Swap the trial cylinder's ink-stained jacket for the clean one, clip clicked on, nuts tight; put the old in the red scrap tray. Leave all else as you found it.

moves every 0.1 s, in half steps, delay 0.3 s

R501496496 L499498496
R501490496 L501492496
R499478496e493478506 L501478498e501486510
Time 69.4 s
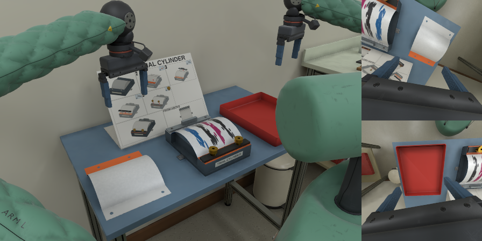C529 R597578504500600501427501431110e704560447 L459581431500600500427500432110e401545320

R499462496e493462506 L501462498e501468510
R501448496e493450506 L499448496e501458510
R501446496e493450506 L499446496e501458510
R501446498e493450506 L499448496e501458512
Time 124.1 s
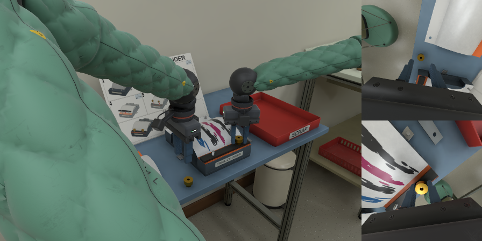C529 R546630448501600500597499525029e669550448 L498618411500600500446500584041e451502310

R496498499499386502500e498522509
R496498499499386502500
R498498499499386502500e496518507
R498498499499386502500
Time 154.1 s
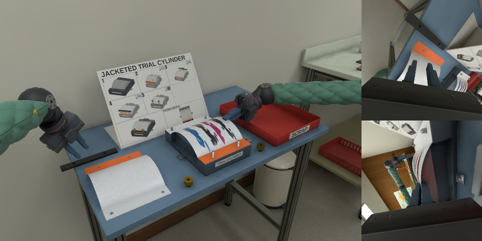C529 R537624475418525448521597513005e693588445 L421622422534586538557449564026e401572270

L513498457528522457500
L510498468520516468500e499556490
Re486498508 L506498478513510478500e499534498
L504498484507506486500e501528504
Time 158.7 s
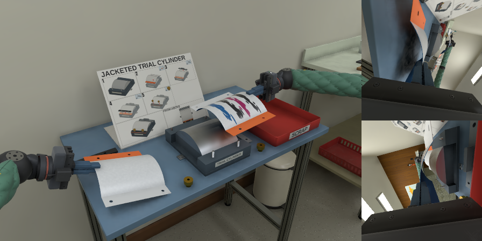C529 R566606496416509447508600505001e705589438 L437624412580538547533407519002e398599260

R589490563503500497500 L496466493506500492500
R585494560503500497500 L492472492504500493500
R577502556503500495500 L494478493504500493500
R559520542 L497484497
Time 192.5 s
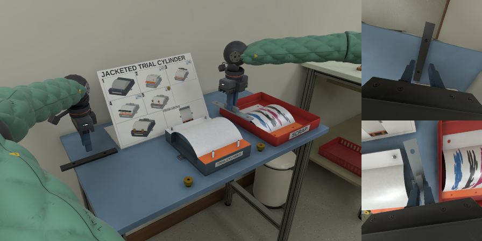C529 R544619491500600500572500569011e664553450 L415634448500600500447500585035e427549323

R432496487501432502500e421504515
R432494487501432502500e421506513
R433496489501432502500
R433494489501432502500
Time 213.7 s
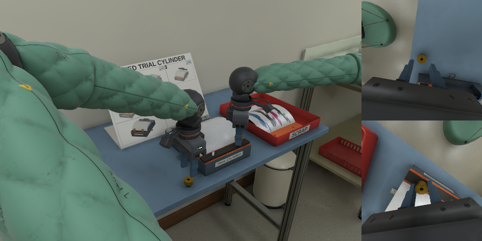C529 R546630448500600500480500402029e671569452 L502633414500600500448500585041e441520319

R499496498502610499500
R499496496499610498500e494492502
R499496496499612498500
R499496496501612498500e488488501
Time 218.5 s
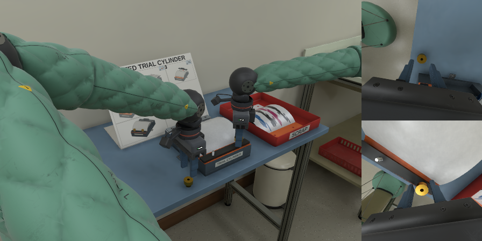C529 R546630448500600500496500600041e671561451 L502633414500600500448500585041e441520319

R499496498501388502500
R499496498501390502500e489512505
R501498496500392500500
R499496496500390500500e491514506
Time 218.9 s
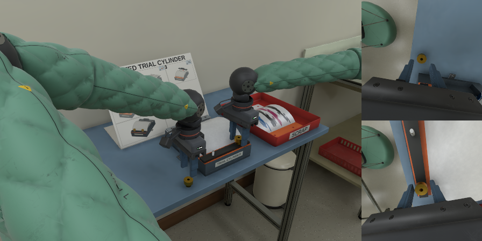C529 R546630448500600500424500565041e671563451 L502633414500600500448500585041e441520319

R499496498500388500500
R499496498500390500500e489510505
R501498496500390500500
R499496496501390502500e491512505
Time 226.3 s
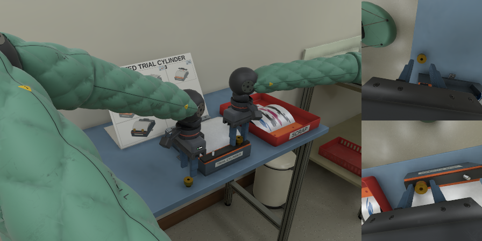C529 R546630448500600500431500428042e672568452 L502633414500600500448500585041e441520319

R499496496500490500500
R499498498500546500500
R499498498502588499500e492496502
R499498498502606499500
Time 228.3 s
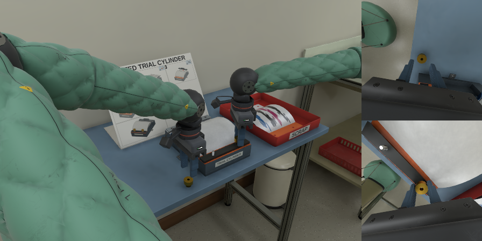C529 R546631448500600500513500599029e671560451 L502633414500600500448500585041e441520319

R496498499502610499500
R496498501502610499500e485486500
R496498501499614498500
R496498501499614498500e485486500
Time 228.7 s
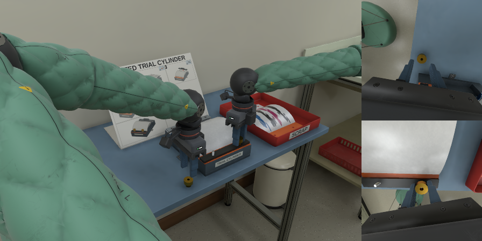C529 R546631448500600500581500559029e671558450 L502633414500600500448500585041e441520319

R496498501501610498500
R498498501501610498500
R498496501501614498500e485484500
R498496501501612498500
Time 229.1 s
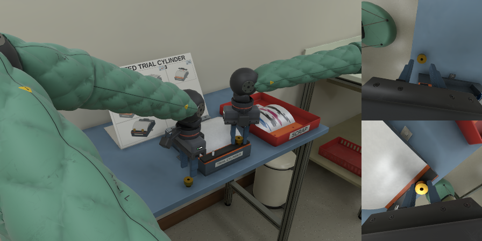C529 R546631448500600499598500481029e670555449 L502633414500600500448500585041e441520319

R498496501501604498500
R498496501499568498500e486490502
hold
hold
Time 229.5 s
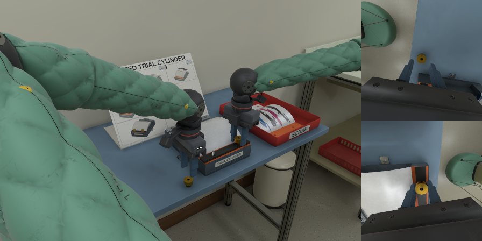C529 R546631448500600500554500416029e670552448 L502633414500600500448500585041e441520319

hold
R500496500500494500513 L499516498
R500496500500482500500 L499534496
R499496498500444500500 L499544496
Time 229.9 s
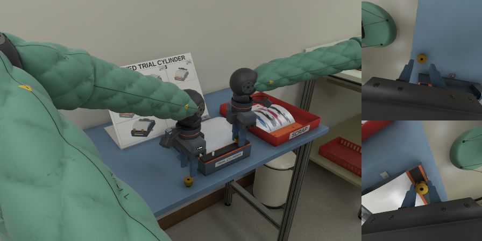C529 R546631448500600500536500407029e670550448 L502633414500600500448500585041e441520319

R499496496500408500500e492518508 L499540496
R501498496500390500500 L499532496
R501496496500386500500e492518508 L501520496
R501496496500386500500 L499510498
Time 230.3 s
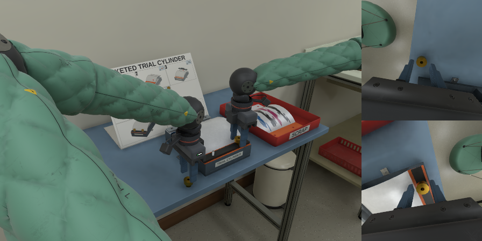C529 R546631448500600500560500420042e670552449 L502640414500600500448500585041e440523322

R499496498501386502500e494520508 L499506498500500500474
R499498498501388502500
R499498498501388502500e491516506
R499498496500386500500
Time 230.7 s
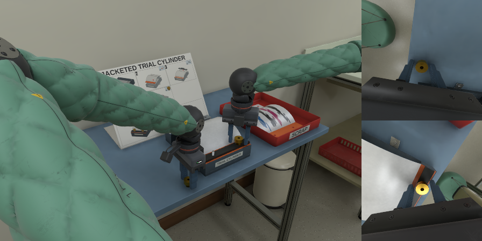C529 R546631448500600500599500490042e670556450 L502645414500600500448500585041e440525323

R499496496500388500500e491514506 L499498496
R499496496500388500500
R499496498501388502500e493516506
R501498498499390502500
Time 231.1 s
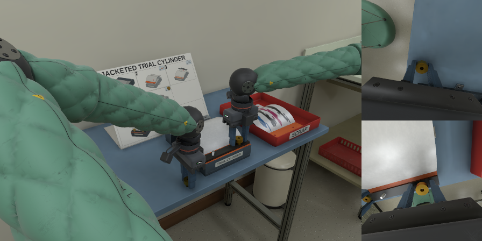C529 R546631448500600500574500567042e671558450 L502645414500600500448500585028e440525323

R501496498500388500500e491516506
R499498498500388500500
R497496497501390502500e493514506
R499496498499386502500
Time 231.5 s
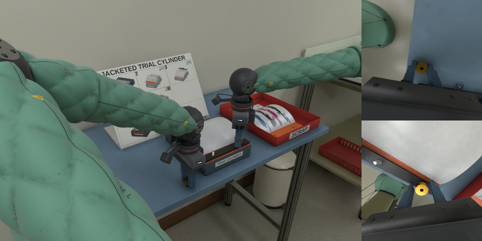C529 R546631448500600500501500600042e671561451 L502645414500600500448500585028e440525323

R501496498500386500500e495512505
R501498498500386500500
R499496496500388500500e493512506
R499498496500386500500
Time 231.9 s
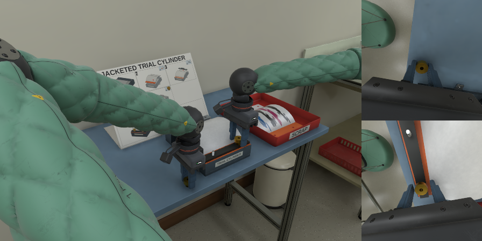C529 R546631448500600500427500568042e671564451 L502645414500600500448500585028e440525323

R499498496500388500500e489510505
R499498498498388501500
R499496498499396502474
R499496496501436502500e493508504
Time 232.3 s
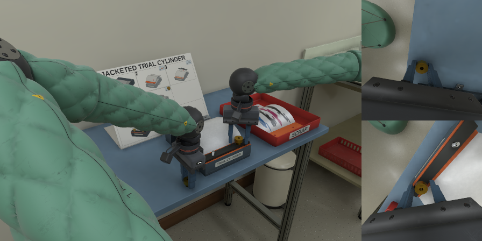C529 R546631448500600500400500493042e671566452 L502645414500600500448500585028e440525323

R499496496502490499500
R499496496501548498500
R499496496499590498500e490496503
R499496496500610500500
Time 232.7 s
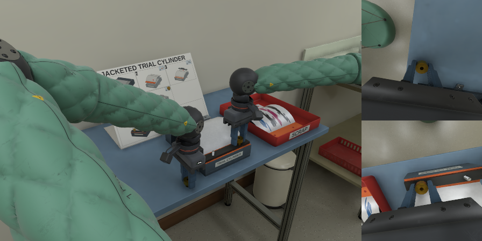C529 R546631448500600500421500439030e672567452 L502645414500600500448500585028e440525323

R499496496502614499500e490492501
R499496496501614498500
R497496495499616498500e488490501
R497496495499612498500
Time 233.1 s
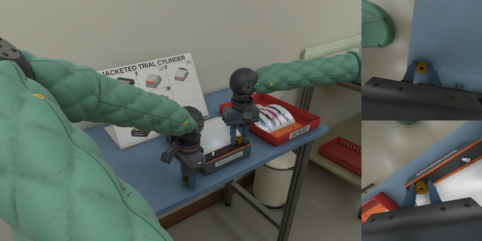C529 R546631448500600500400500498029e672566452 L502645414500600500448500585028e440525323

R497496497499612498500e486490502
R497496497499616498500
R495496497499616498500e486488502
R495496497500614500500
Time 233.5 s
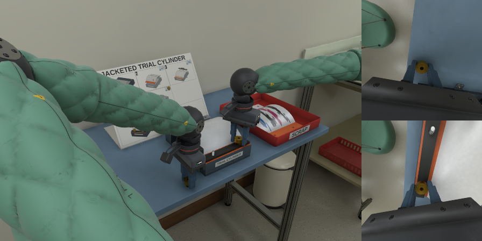C529 R546631448500600500431500572029e672563451 L502645414500600500448500585028e440525323

R495496497500616500500
R496496499500616500500e490492501
R494496500502614499500
R496496499502614499500e485486500
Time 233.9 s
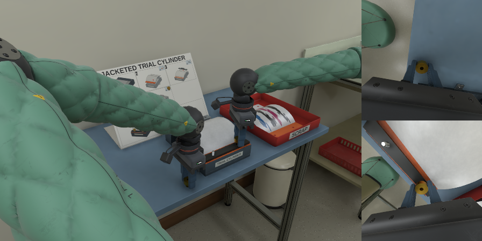C529 R546631448500600500507500600029e671561451 L502645414500600500448500585028e440525323

R499496498500606500500
R499496496500568500500
R499496496500528500500
R498496494500510500500
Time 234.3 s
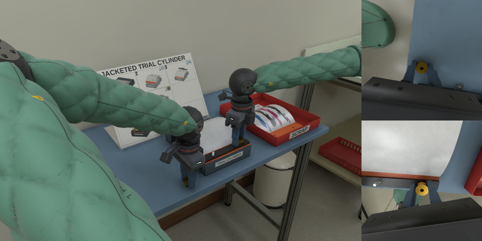C529 R546631448500600500577500563029e671558450 L502645414500600500448500585028e440525323

hold
hold
R499496496500532500500
R499496496500560500500e490492501
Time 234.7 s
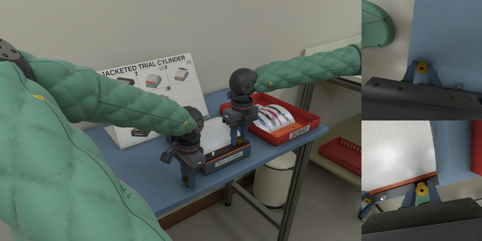C529 R546631448500600500589500546029e671558450 L502645414500600500448500585028e440525323

R499496496500572500500
R499496496500574500500
R497496497500572500500
R497496497502570499500e486490502
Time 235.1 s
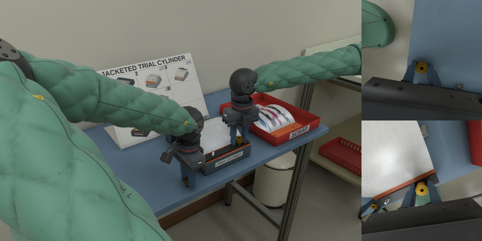C529 R546631448500600500598500521030e671556450 L502645414500600500448500585028e440525323

R497496497502548499500
hold
hold
hold
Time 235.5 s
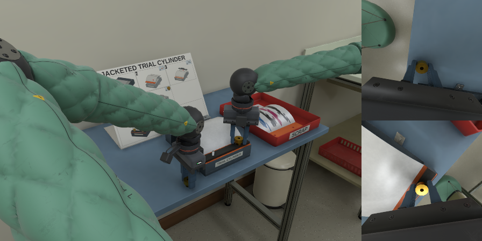C529 R546631448500600500596500473030e670554449 L502645414500600500448500585028e440525323

R498496499500502500512 L499476498
R498492499 L499448498
R497474497500500500500 L499416498
R499452498 L504400499
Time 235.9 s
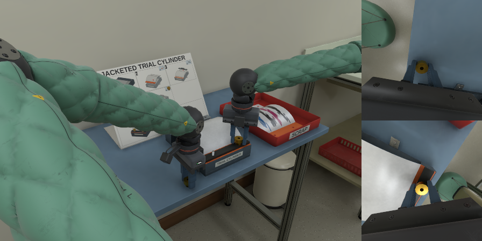C529 R546631448500600500595500470029e670554449 L502645413500600500448500585028e440525323

R506432498 L518396512
R518422504e511478489 L537412531
R544428517 L558446553
R570444531 L570478566
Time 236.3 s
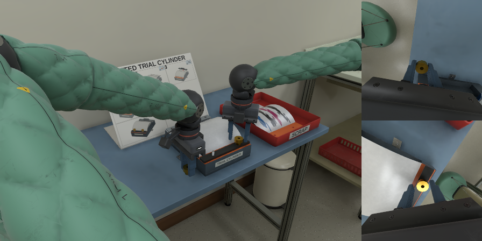C529 R546625448500600500595500469041e672552448 L502628414500600500448500585028e441517317

R591462538 L566498561500502500500
R595468537 L549498545
R590470534e573528472 L532496527
R585468531 L521494517
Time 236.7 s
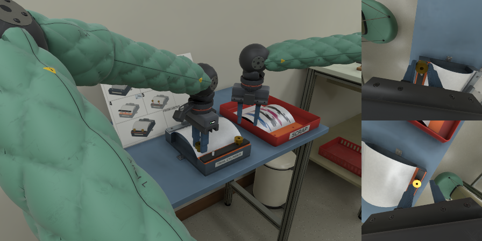C529 R557611453500600500595500469041e686554443 L515618426500600499448501586028e452516329

R571474524 L513494509
R557482520 L508498506
R540488516
R526490512
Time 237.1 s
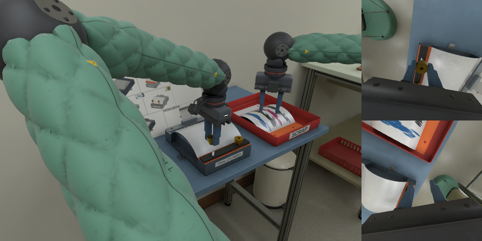C529 R576606461500600500595500469041e701560436 L522618432500600500449500586028e456517333

R516490506
R511492501
R506494498
hold
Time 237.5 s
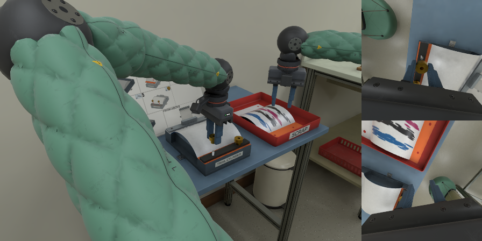C529 R585604464500600500595500469041e706563434 L523619433500600500449500586028e457517334

hold
L501512498
L501526498
L501528498e508518523
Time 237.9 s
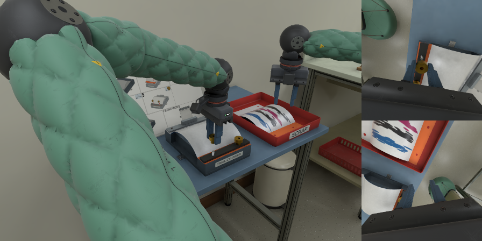C529 R586603465500600500595500469041e707564434 L523618433500600500449500586028e457517334

L499520498
L501518496
L499518496
L499518496
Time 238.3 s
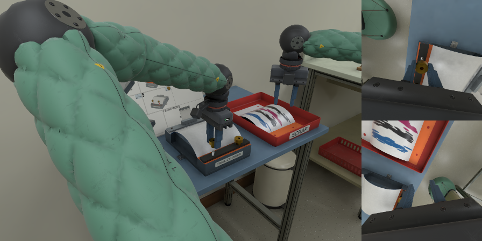C529 R586603465500600500595500469041e707564434 L523624433500600500449500586028e457519336

L499518496
L501512498
L501506498
hold
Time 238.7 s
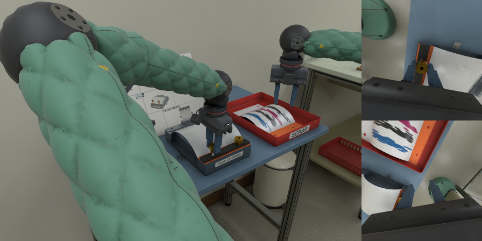C529 R586603465500600500595500469041e707564434 L523628433500600500449500586028e457521337

hold
hold
L501504496500546500500
L501504496500592500500
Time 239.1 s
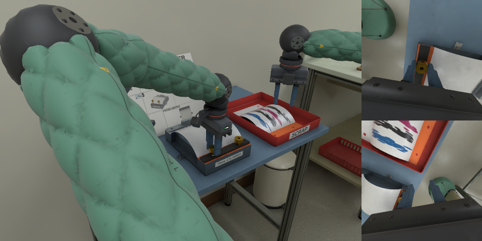C529 R586603465500600500595500469041e707564434 L523629433500600500449500586028e457521338

L501504496500612500500
L501504496499612498500
L501504498499614498500
L501504498499614498500e473560516
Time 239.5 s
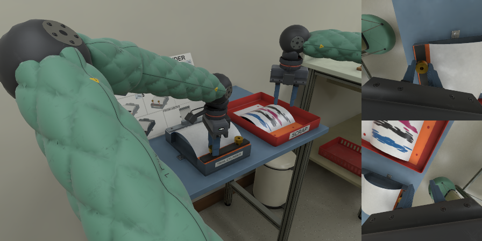C529 R586603465500600500595500469041e706564434 L523629433500600500498500600028e452528338

L501504498499612498500
L501504498500612500500
L501504498500616500500
L501504498499612498500e485552514
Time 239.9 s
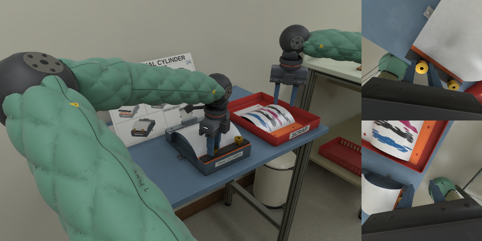C529 R586603465500600500595500469041e707564434 L523629433500600500571500570028e446538339

L501504498499614498500
L501504498500614500500
L501504498499614498500
L501504498499614498500e493544512
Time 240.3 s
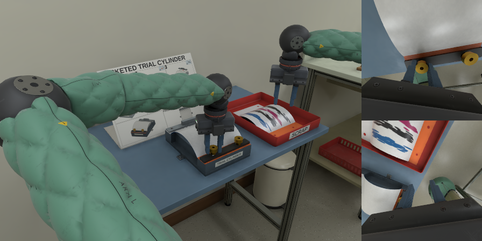C529 R586603465500600500595500469041e707564434 L523629433500600500600500495028e441546340

L501504498500616500500
L501504498500612500500
L501502498499614498500
L503502497499614498500
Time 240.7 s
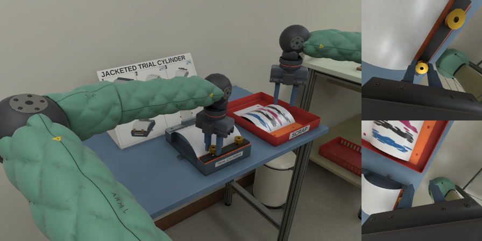C529 R586603465500600500595500469041e707564434 L523630433499600500564500423028e439553341

L503502497499614498500e497538511
L503502497499612498500
L503502497500614500500
L503502497500614500500
